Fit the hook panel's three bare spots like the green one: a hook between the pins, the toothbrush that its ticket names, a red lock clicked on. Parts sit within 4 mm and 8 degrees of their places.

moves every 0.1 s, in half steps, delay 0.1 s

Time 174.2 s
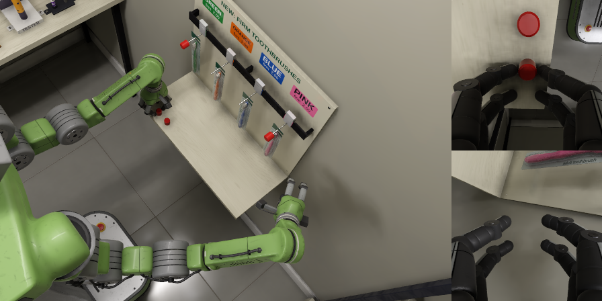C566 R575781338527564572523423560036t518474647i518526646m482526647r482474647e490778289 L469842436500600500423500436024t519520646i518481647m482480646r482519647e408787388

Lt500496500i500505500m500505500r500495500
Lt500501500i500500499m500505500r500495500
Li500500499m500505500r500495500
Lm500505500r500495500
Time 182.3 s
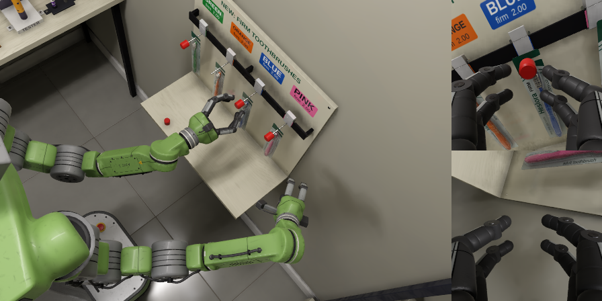C566 R575781337527564572523423560036t518474647i518526646m482526647r482474647e490777289 L532766398578497563558542430037t518526647i518473646m482474647r482526647e411797361

L457502470498500502500
L443512468489498510500
L438522479479496521500
L439538499470496531500
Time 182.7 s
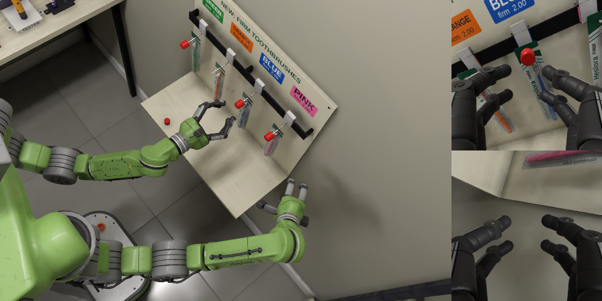C566 R575781338527564572523423560036t518474647i518526646m482526647r482474647e490777289 L524768393577504564557541429037t518526647i518473646m482474647r482526647e406799359

L442552519465496536500
L445562535463496536500
L444566541465496536500
L442568545465496538500
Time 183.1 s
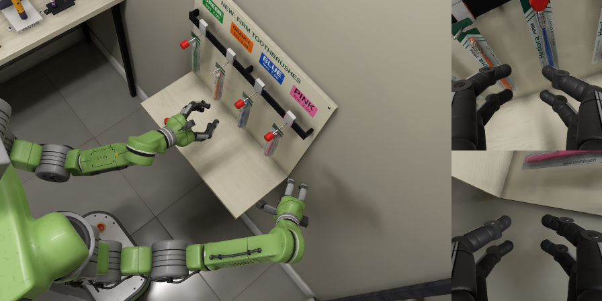C566 R575781338527564572523423560036t518474647i518526646m482526647r482474647e490777289 L512780396571536560549536421037t518526647i518473646m482474647r482526647e401797361

L440568548463494538500
L440568548463494538500
L440570548463494538500
L440570548463496538500
